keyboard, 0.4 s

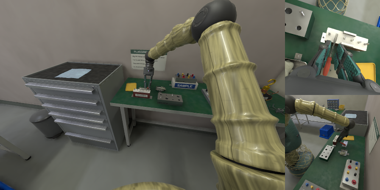R 41 386 690, -9 89 -44, -98 0 20, 20. Base. Camera 467, 0 57 82, 100 0 0

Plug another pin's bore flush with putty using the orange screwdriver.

> f2 s2 q1 x7
